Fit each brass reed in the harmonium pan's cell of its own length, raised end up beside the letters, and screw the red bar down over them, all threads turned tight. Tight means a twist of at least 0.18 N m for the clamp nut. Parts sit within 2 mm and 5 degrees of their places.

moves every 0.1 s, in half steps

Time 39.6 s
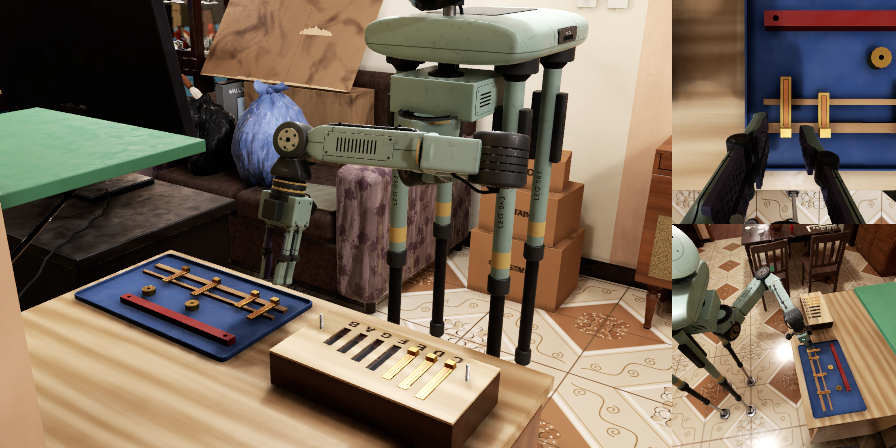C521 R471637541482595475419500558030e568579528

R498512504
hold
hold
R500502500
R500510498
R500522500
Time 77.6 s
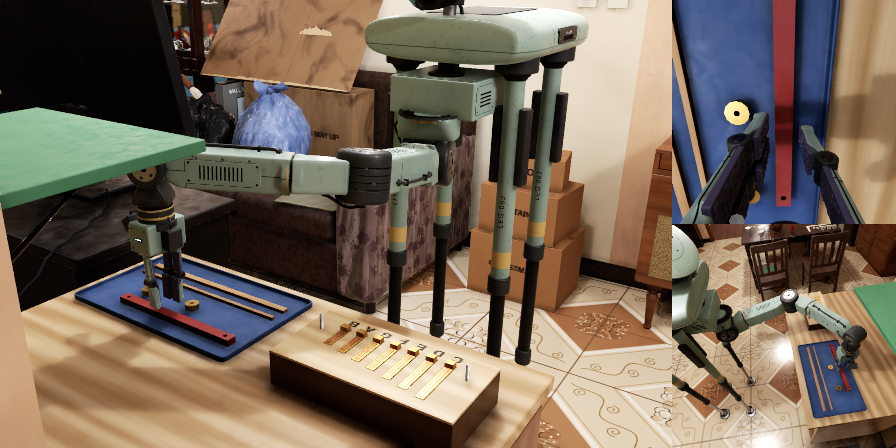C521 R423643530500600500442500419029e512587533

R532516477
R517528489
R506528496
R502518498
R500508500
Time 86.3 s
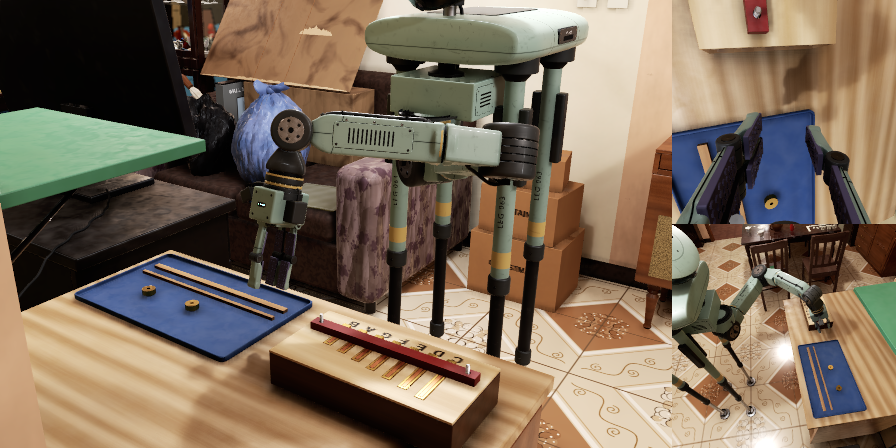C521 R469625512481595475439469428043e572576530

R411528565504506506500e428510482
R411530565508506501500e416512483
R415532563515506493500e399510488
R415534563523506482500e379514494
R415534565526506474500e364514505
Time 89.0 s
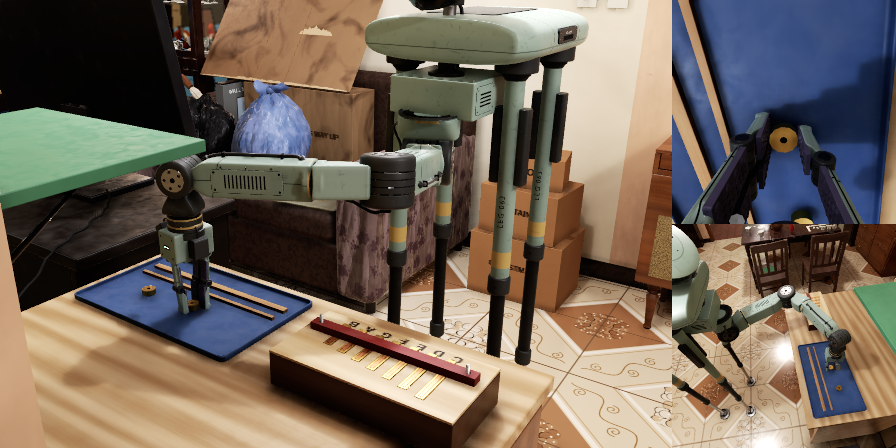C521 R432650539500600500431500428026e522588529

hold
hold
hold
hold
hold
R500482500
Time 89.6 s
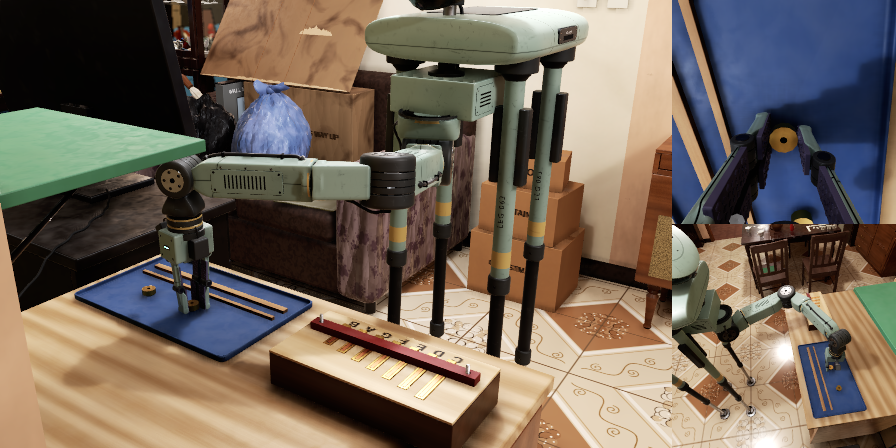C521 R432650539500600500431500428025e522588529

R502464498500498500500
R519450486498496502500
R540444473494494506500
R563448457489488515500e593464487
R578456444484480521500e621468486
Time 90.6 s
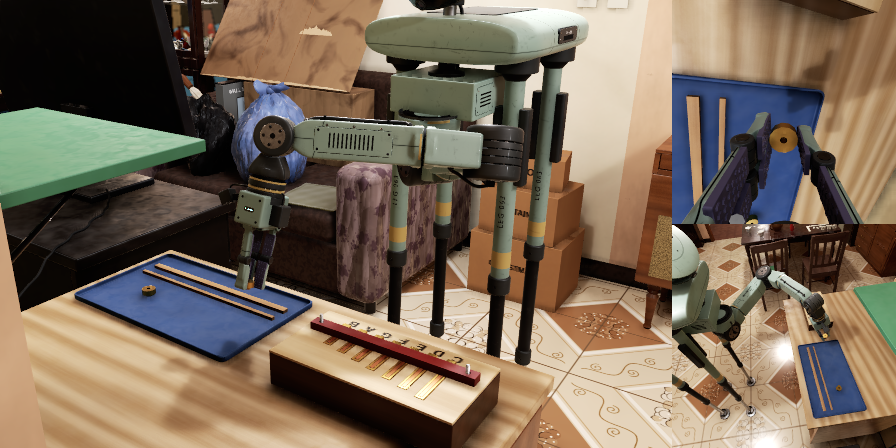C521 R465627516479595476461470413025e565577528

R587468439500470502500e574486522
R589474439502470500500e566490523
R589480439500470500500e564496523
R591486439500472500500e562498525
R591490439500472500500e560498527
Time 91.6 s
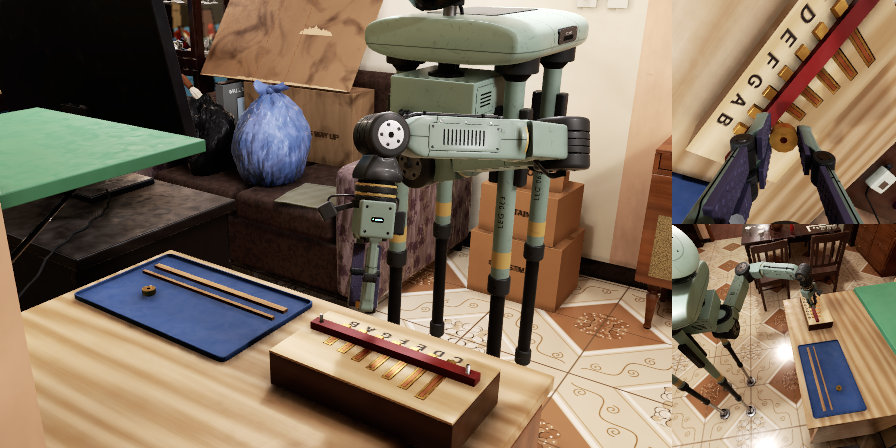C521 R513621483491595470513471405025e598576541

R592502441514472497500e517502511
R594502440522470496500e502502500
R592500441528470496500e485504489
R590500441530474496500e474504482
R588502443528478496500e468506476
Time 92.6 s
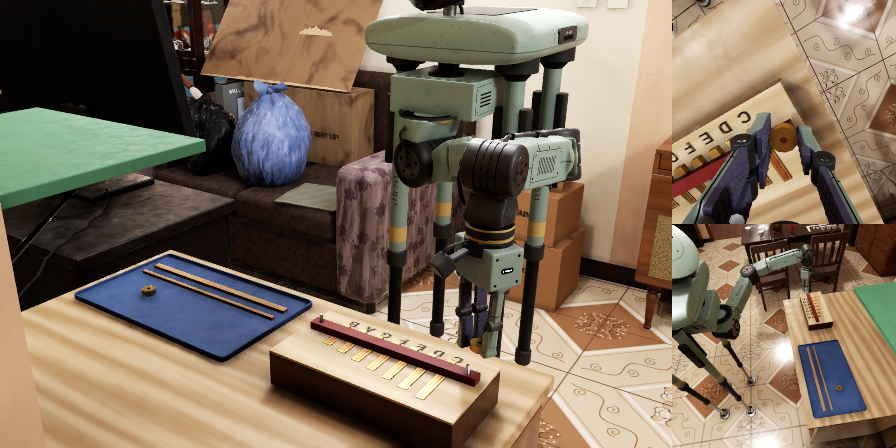C521 R551624459500600500542500409025e593580537

hold
hold
hold
R494502496
R485506493
R481510491
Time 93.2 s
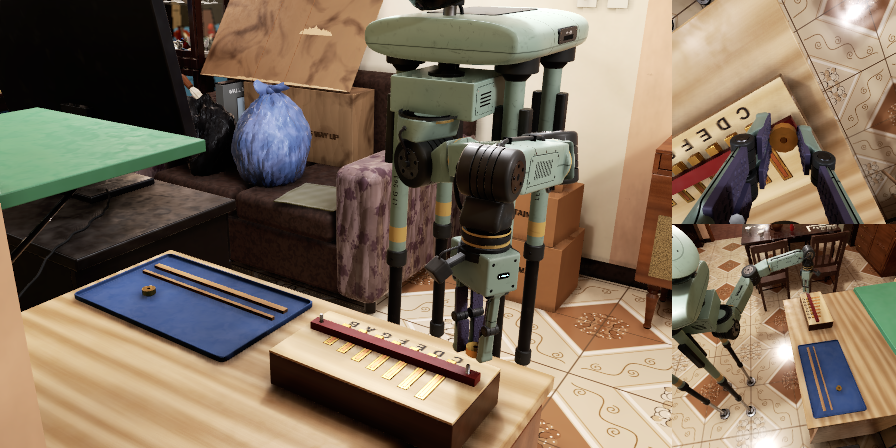C521 R548626458500600500542500409025e592581536

R483510491
R490510495
R496508498
hold
R500502500
hold
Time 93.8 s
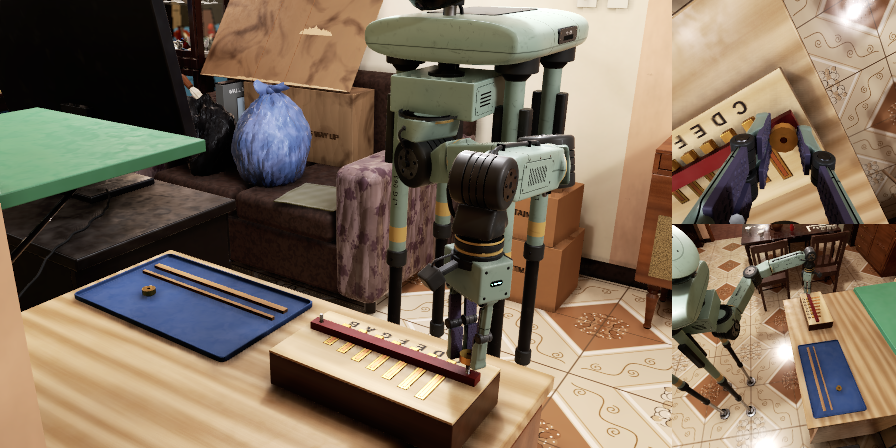C521 R547628457500600500542500409025e590582535

hold
hold
R500500500
R500504500
R500508500
R500510500
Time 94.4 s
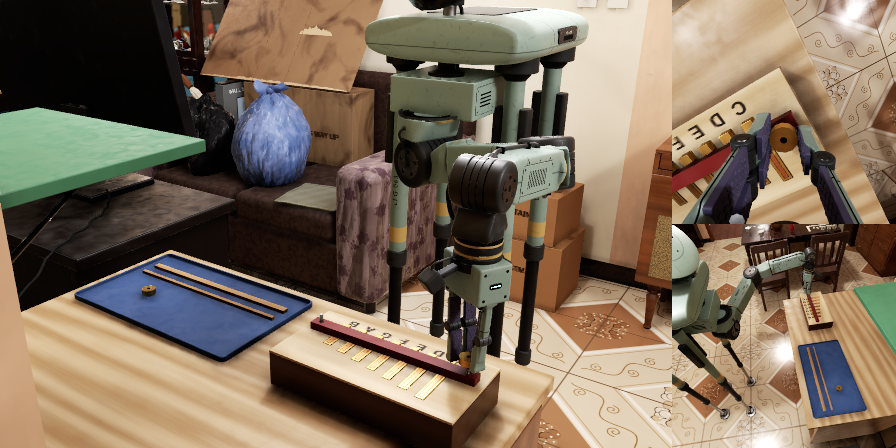C521 R547629457500600500542500409025e590583535

R500510500
R500510500
R500508500
R500506500
hold
R500500500
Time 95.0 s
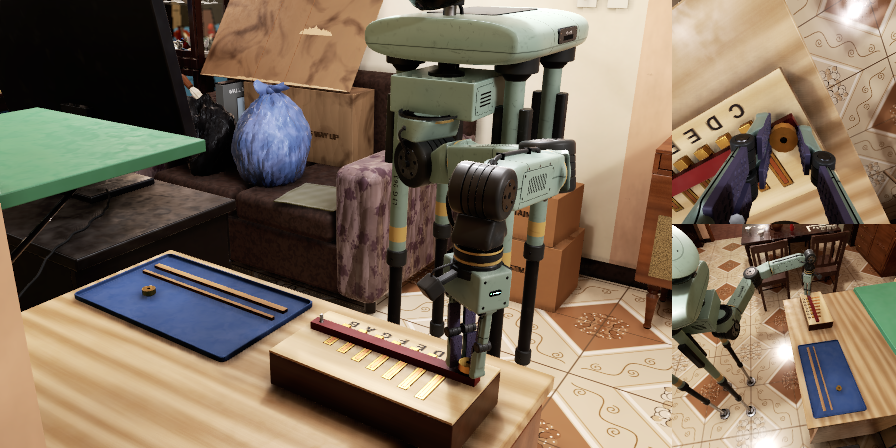C521 R547631457500600500542500409025e591584535

hold
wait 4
R500500500498544500500
R500500500498588500500
R500500500500606500500e500504500
R500500500500606500500
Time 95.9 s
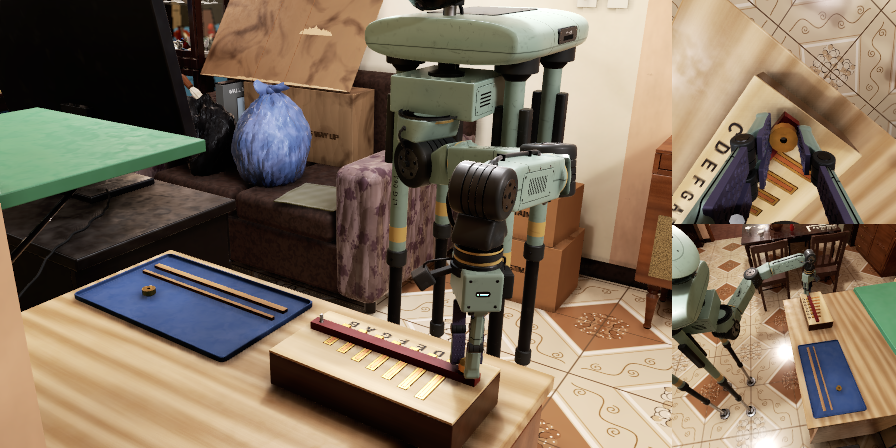C521 R547631457500600500493500400025e591585535

R500500502500608500500
R500500502500608500500e500504498
R500500502498608500500
R500500502498608500500
R500500502500608500500e502502502
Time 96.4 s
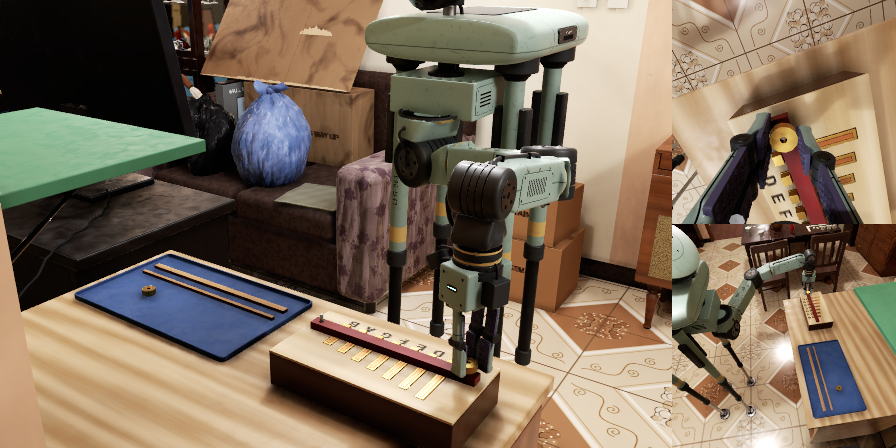C521 R546631457500600500413500451025e591587534

R502500502500608500500
R502500502500608500500
R502500502500606500500e500504498
R502500502500606500500
R502500502500606498500
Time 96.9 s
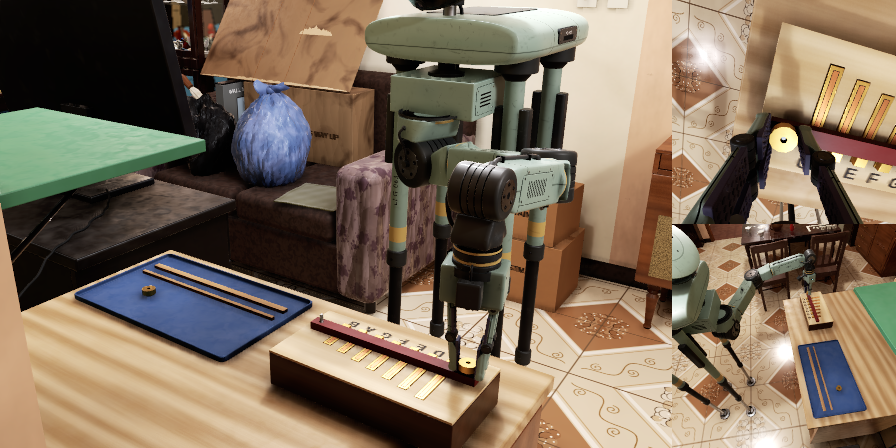C521 R546631457499600500411500545025e591588534

R502500502500608498500e500502500
R504500502500606500500
R504500502500606500500e500500498
R504500502500606498500
R504500502500606498500e502500502
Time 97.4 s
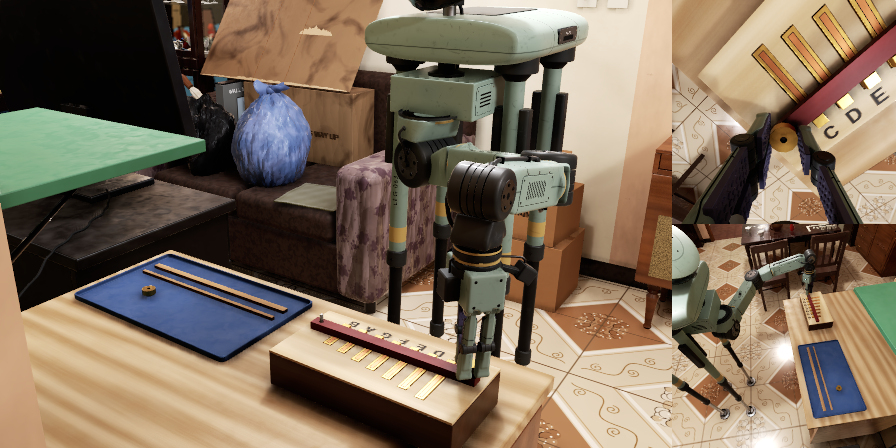C521 R546631457500600500489500599025e591589534

R504500500500606500500
R504500500500606500500e500500500
R504500500498608498500
R504500500498608498500
R502500500500608500500e500502500
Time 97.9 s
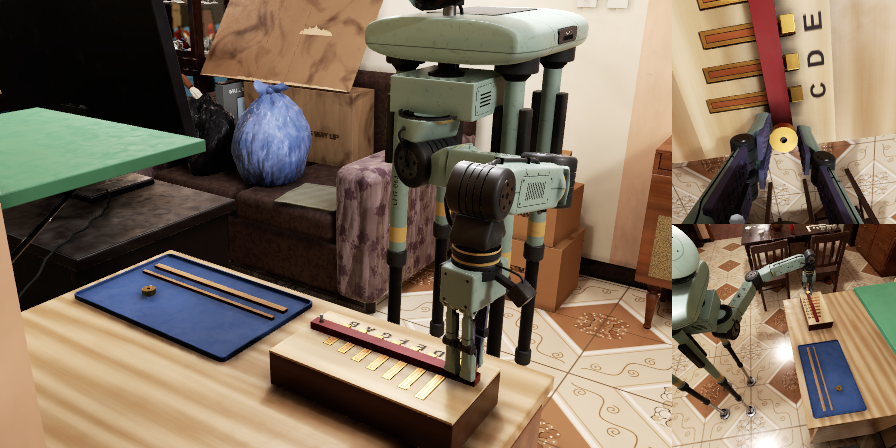C521 R546631458500600500577500564025e591590534

R502500500500606500500
R502500500500608500500e500500500
R502502500500606500500
R502502500500590500510e502498502
R502502500500516500508
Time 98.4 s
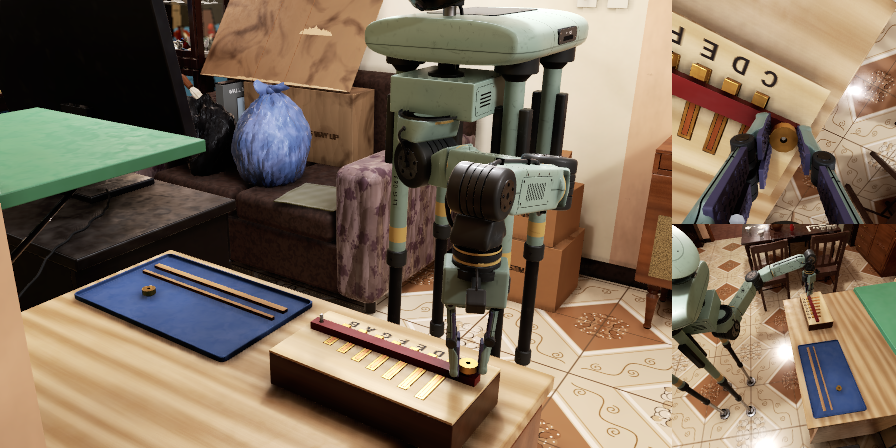C521 R546631458500600500597500476025e591590534

R502502500500436500500
R500500500500396500500e500498500
R498500498500388500500
R498498500500388500500e500494502
R500500500500388500500
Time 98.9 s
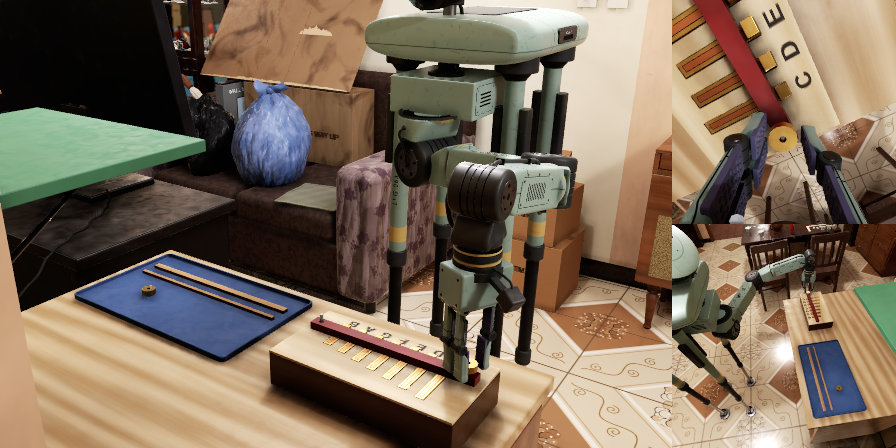C521 R546631457500600500584500554033e591590534

R500500500500386500500
R500500500500388500500e500496500
R500500500500386500500
R500500500500388500500e502494504
R500502500500388500500
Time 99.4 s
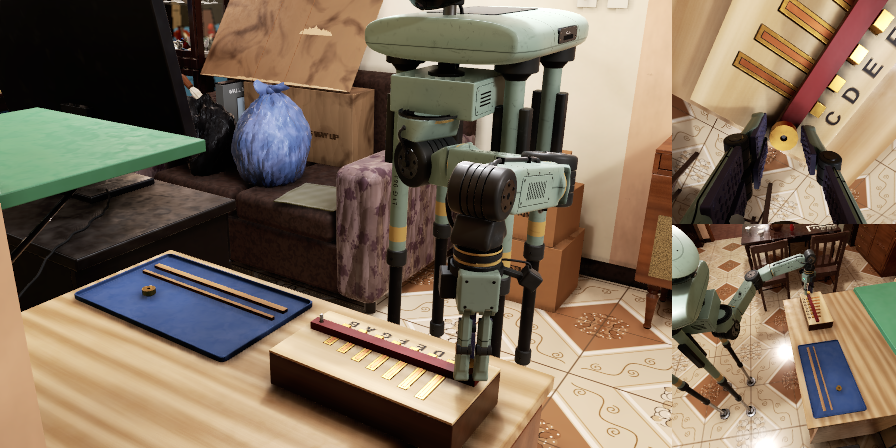C521 R546631457500600500497500600033e591589534

R500500500500386500500e500498500
R500498500500388500500
R500498500500386500500e500492502
R500500500500388502500
R500500500500386500500e502494504
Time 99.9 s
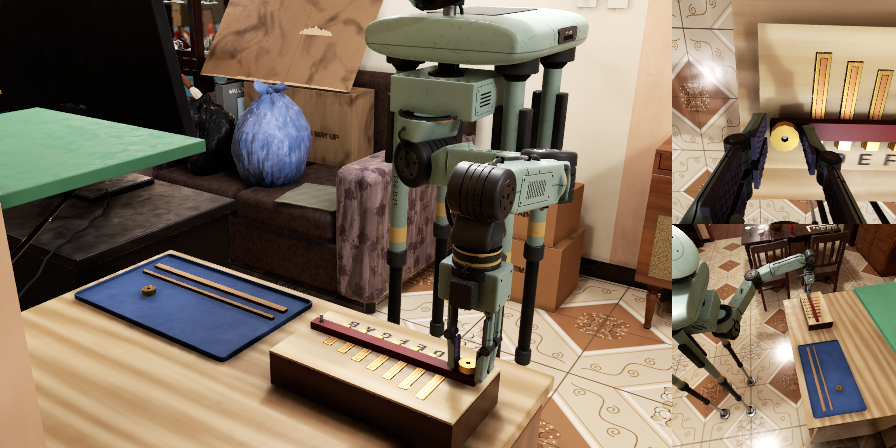C521 R547631457500600500412500547033e591588534

R500502500500388500500
R498500500500388500500e500494502
R500500500500386502500
R500498500500388500500e500492502
R500500500500386500500
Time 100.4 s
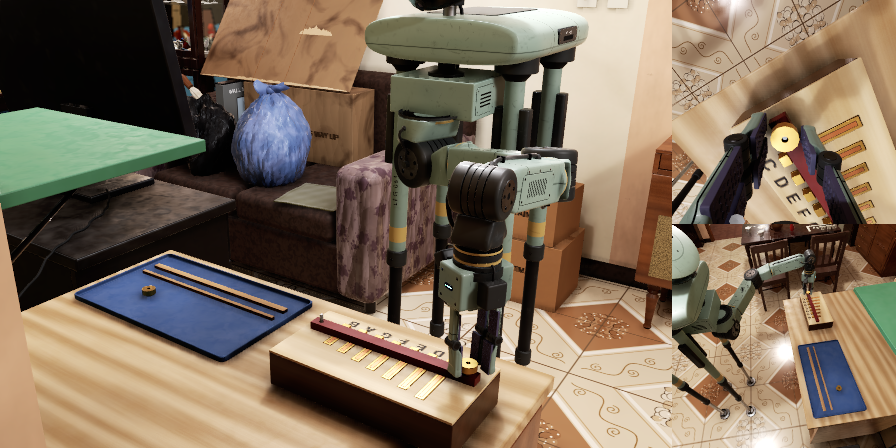C521 R547631457500600500414500449033e591587534

R500500500500386500500e500492502
R500500500500386500500
R500500500500388500500e500492502
R500500500500386500500
R502500500500388500500e500492502
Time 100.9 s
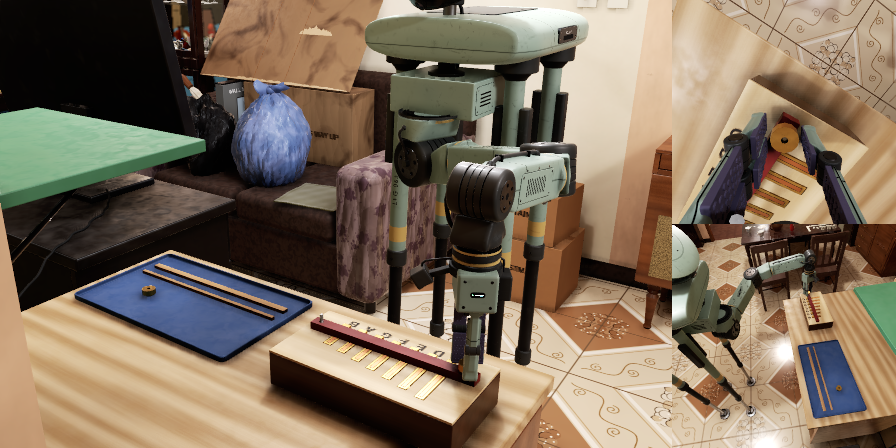C521 R547631458501600500501500400033e591585535

R500500500500390502500
R500500500500396500500e500490504
R500500500500432500500
hold
R500500500500496500500
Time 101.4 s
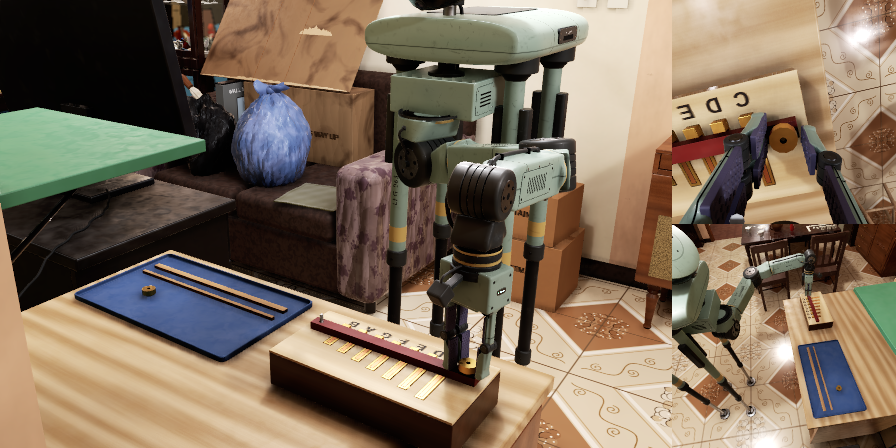C521 R547631457500600500566500425033e591584535

R500500500500500500467
hold
hold
hold
hold
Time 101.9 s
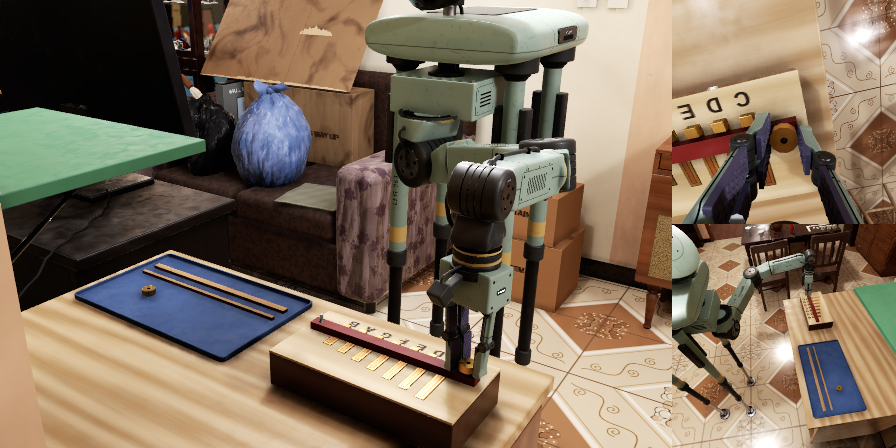C521 R546631458500600500566500425026e591584535

hold
hold
hold
R500500500500546500500
R500500500500592500500
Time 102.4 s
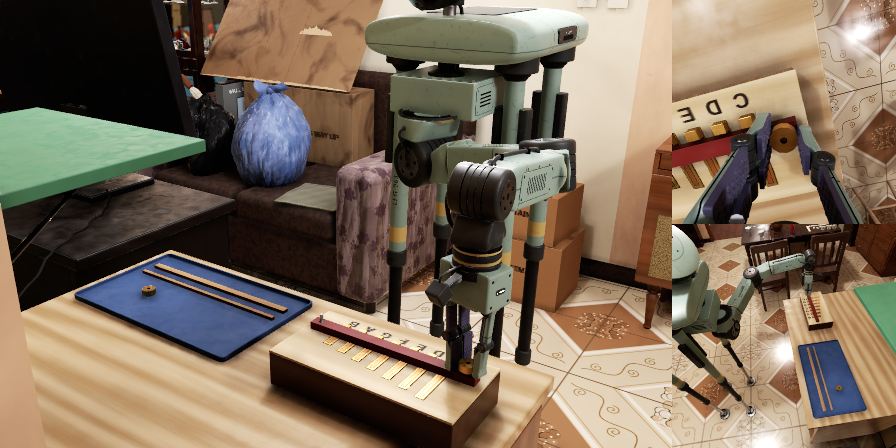C521 R547631458500600500556500417025e591584535

R500500500500612500500e500506498
R500500500500612500500
R500500500500612500500e502504502
R500500500500612500500
R500500502500612500500
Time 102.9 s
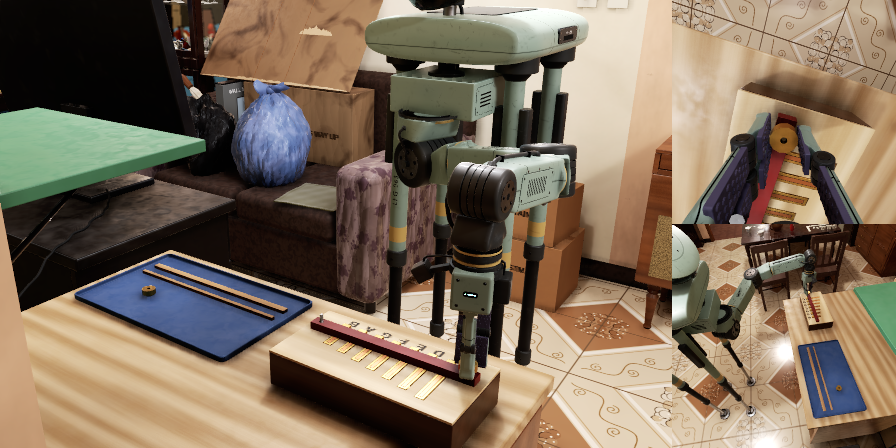C521 R546631457500600500458500409025e591586534

R500500502500614500500e502506500
R500500502500614500500
R500500502500614500500e502502502
R500500502500612500500
R502500502500614500500e502504500
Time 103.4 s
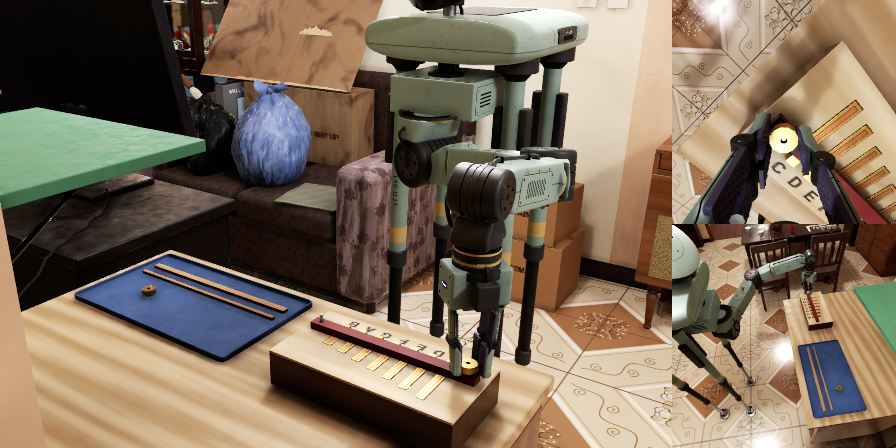C521 R546631457500600500400500491025e591588534

R502500502500612500500
R502500502500612500500e500502498
R502500502500612500500
R502500502500612500500e500502498
R502500502500610500500
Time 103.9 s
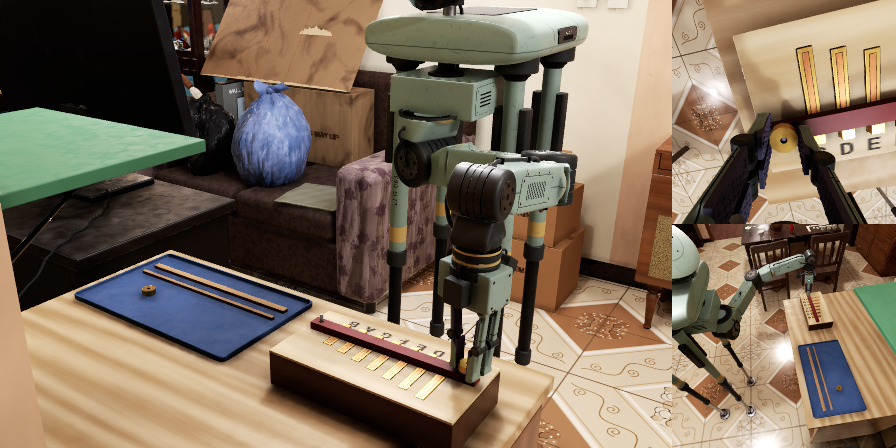C521 R546631457500600500441500581025e591589534

R504500502500614500500e500502498
R504500502500616498500
R504500502500610498500e500500500
R504500500500610498500
R504500500500612500500e500500500
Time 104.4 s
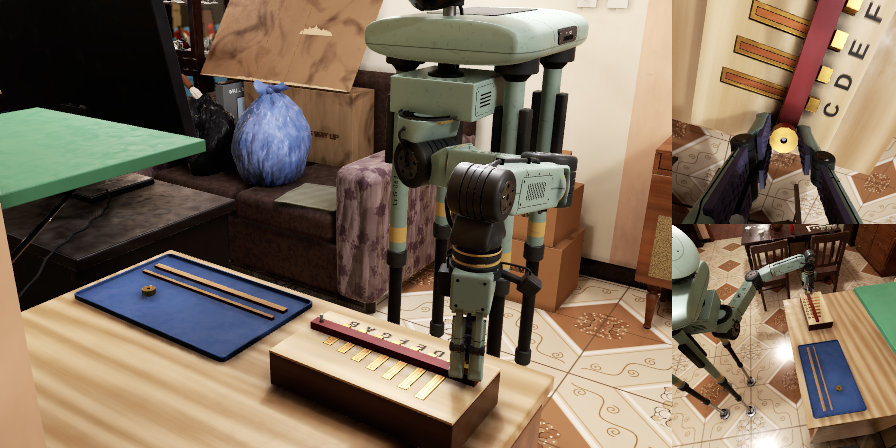C521 R546631458500600500540500592025e591590534

R504500500500612500500
R504500500500614500500e500500500
R502500500500612500500
R502500500498612500500e502500500
R502500500498612500500
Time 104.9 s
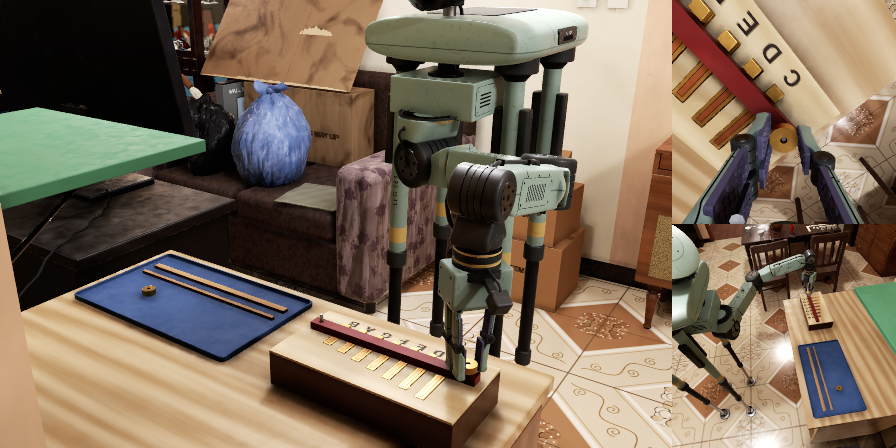C521 R546631458500600501599500514025e591590534

R502500500498600500510
R502500498500522500508e498498498
R502500500500438500500
R500498500500394500500e500496500
R500500500500388500500
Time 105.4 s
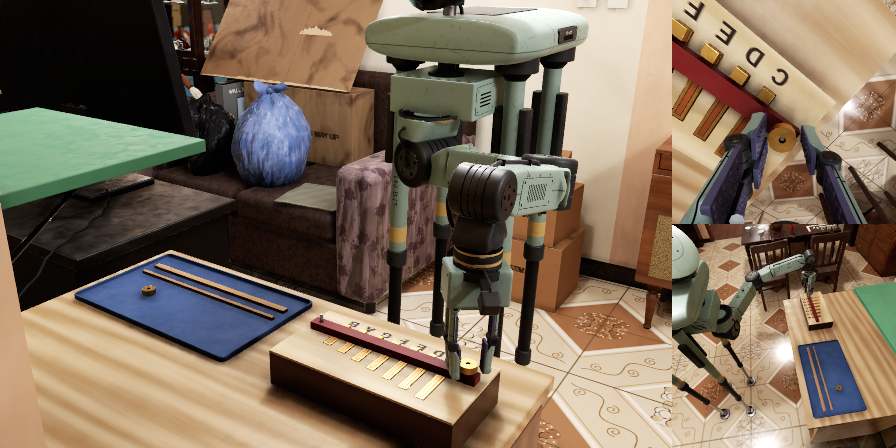C521 R547631458500600500599500514033e591590534

R500500500500386500500e500494500
R498502500500388500500
R500500500500386500500e500494500
R500500500500388500500
R500500500500388500500e500496500
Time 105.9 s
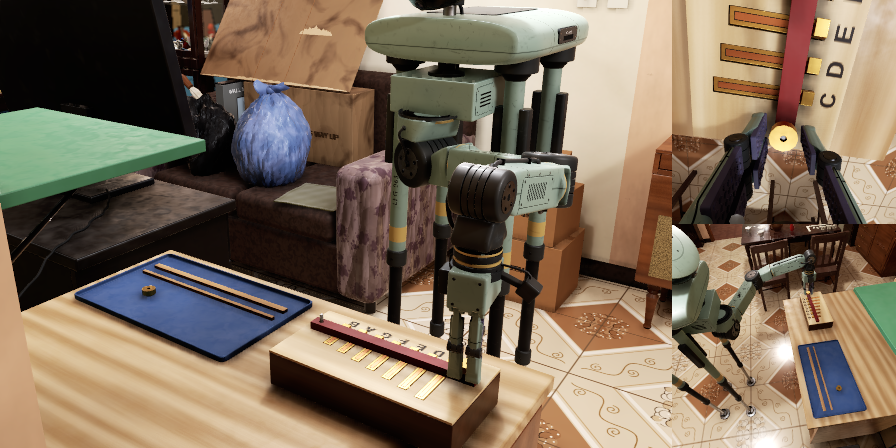C521 R547631457500600500537500593033e591590534

R500500500500390500500
R500500500500386500500e502494504
R500500500500388500500
R500500500500386500500
R498500500500388502500e502496502
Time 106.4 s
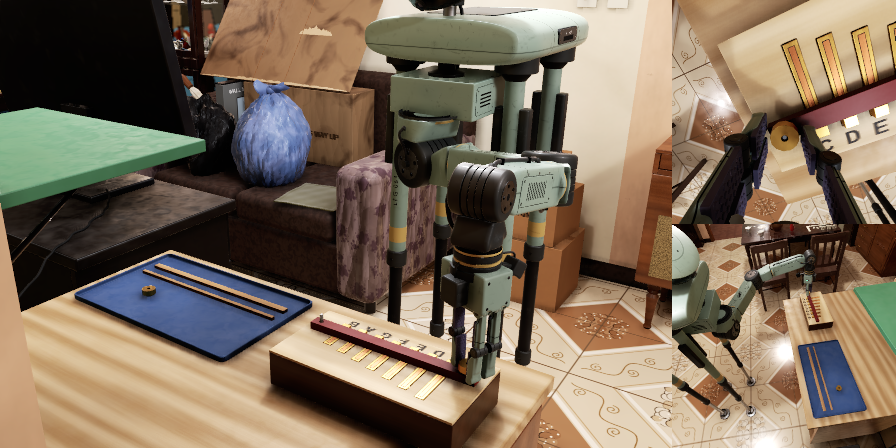C521 R547631457500600500439500579033e591589534

R500500500500388500500
R502498500500388500500e502492504
R498500500500386500500
R500500500500386500500e500492502
R500500500500388502500
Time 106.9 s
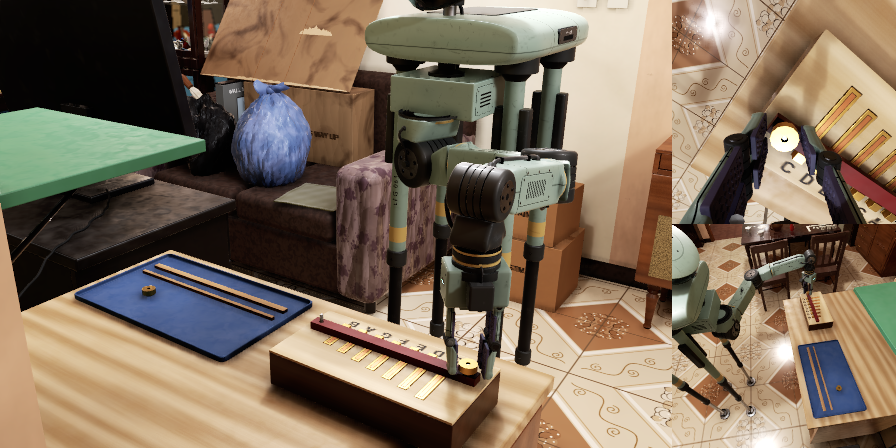C521 R546631457500600500401500489033e591587534

R502500500500386502500
R500500500500388500500e500494502
R500500500500390500500
R498500500500388500500e498492500
R500500500500386500500
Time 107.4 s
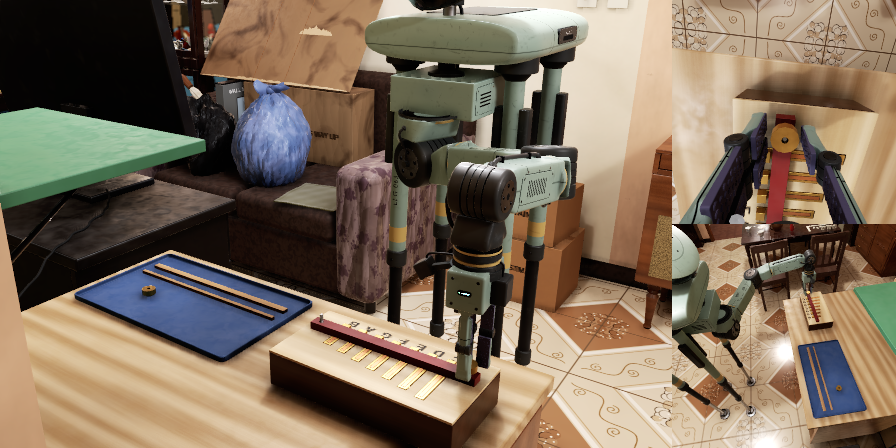C521 R547632458500600500460500408033e591586535

R500500500500388500500e500492502
R500500500500388502500
R500500500500388500500e500490504
R500500500500394500500
R500500500500434500500
